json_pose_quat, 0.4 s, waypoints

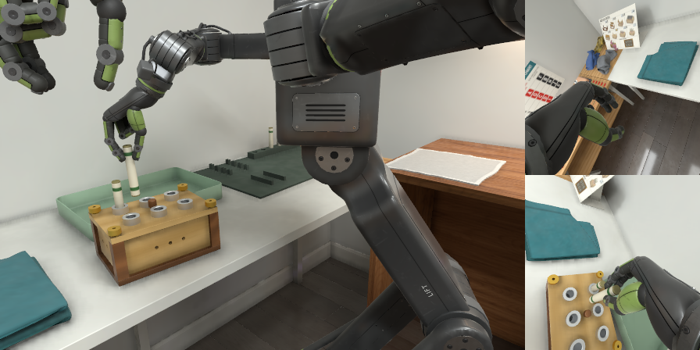R 417 87 995, 0 0 -100, 98 18 0, 10, tips 15 34 125, 24 58 125, 5 59 125, -11 43 56, -22 41 51. L 204 480 1177, 1 0 -100, -94 -34 -1, 34, tips 15 -22 125, 24 -71 125, 6 -71 125, -10 -40 66, -21 -39 59. Base. Camera -26 768 1192, 22 -92 -31, -97 -22 -3
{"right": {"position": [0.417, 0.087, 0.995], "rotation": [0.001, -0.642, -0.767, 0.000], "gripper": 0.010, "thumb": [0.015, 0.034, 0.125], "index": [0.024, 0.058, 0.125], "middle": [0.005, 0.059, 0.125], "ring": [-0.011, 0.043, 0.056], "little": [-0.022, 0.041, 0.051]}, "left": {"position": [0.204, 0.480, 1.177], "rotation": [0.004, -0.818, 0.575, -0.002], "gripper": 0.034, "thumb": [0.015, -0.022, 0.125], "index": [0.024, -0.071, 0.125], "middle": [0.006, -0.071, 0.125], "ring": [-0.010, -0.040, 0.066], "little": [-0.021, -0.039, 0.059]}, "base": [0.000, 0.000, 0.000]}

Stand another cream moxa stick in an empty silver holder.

{"right": {"position": [0.405, 0.141, 0.982], "rotation": [0.001, -0.635, -0.773, -0.003], "gripper": 0.000, "thumb": [0.014, 0.045, 0.121], "index": [0.023, 0.055, 0.124], "middle": [0.005, 0.050, 0.122], "ring": [-0.011, 0.043, 0.055], "little": [-0.022, 0.041, 0.052]}, "left": {"position": [0.204, 0.481, 1.177], "rotation": [0.005, -0.818, 0.575, -0.003], "thumb": [0.016, -0.023, 0.125], "index": [0.024, -0.072, 0.125]}}
